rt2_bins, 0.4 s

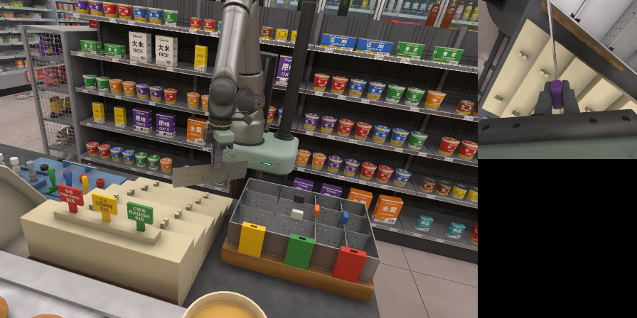R 379 -16 142, 0 -1 -100, 76 65 -1, 14. Base. Camera 1139 206 548, -88 -18 -43, -25 96 11

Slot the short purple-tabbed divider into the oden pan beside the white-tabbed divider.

0 131 174 135 129 128 187 255 128 128 128
